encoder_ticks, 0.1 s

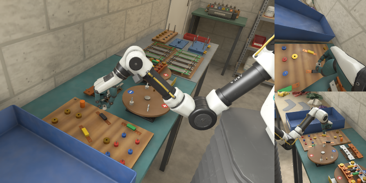R joints 28 -3 99 12 -93 -22, 553 -165 97, 1 0 -100, 90 44 1, 4, tips 15 33 124, 16 59 126, 7 45 63, -10 42 56, -22 42 51. Torso joints 396. Base. Camera 401 437 598, 5 -83 -56, -98 -14 12
2372,2009,3178,2185,995,1803,4,15,33,124,16,59,126,7,45,63,-10,42,56,-22,42,51,396,0,0,2048

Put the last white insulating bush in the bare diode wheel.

2311,2069,3314,2264,915,1819,0,16,42,121,17,49,123,7,45,63,-10,42,56,-21,41,52,396,0,0,2048
